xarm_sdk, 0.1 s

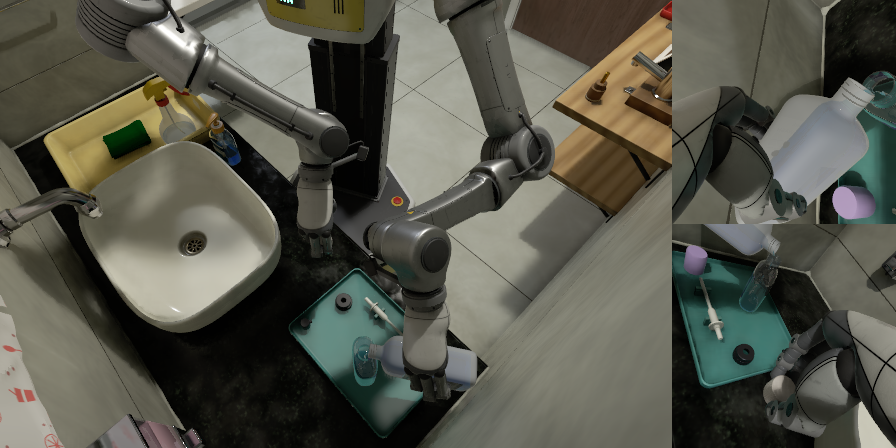R 482 151 124, 0 0 -100, 97 25 0, 21, tips 15 32 134, 26 69 135, 7 69 135, -11 47 60. L 655 417 142, -6 35 -93, -99 -17 0, 51, tips 13 -15 134, 25 -82 136, 6 -83 136, -11 -83 131. Base. Camera 844 350 856, -47 -22 -85, -36 93 -4
right.set_servo_cartesian([481.5, 151.4, 123.8, -180.0, 0.0, 104.4])
right.set_gripper_position(172)
right.move_thumb(15.5, 31.7, 134.1)
right.move_index(26.0, 68.8, 134.7)
right.move_middle(7.0, 69.1, 134.6)
right.move_ring(-10.6, 46.7, 60.4)
left.set_servo_cartesian([654.9, 417.0, 142.4, -179.9, 21.1, -80.4])
left.set_gripper_position(417)
left.move_thumb(12.8, -15.3, 134.2)
left.move_index(24.9, -82.1, 135.6)
left.move_middle(6.4, -82.7, 135.7)
left.move_ring(-11.2, -83.2, 131.2)
base.move(0.0, 0.0, 0.0)

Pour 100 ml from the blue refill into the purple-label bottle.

right.set_servo_cartesian([481.4, 151.4, 123.9, -180.0, 0.0, 104.4])
right.set_gripper_position(50)
right.move_thumb(13.5, 54.7, 126.1)
right.move_index(24.0, 57.1, 130.9)
right.move_middle(6.6, 59.0, 130.5)
right.move_ring(-10.6, 46.1, 60.5)
left.set_servo_cartesian([655.4, 416.7, 144.9, -180.1, 21.4, -80.4])
left.set_gripper_position(293)
left.move_thumb(16.8, -56.3, 123.1)
left.move_index(23.3, -60.0, 130.7)
left.move_middle(6.0, -69.2, 132.6)
left.move_ring(-11.2, -78.2, 130.7)
base.move(-0.1, 0.0, 0.0)
